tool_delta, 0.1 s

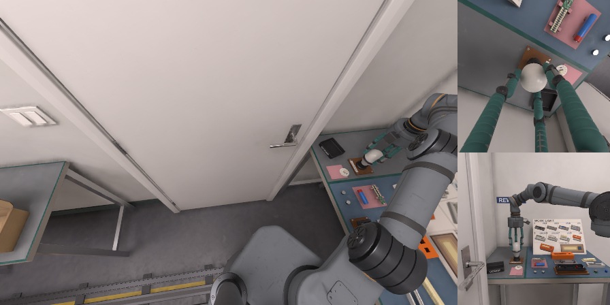R 657 691 405, 0 100 0, -23 -1 -97, 56. Base. Camera 793, 0 85 52, 100 0 0

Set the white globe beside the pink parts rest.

R500500500500500499495 B500500500
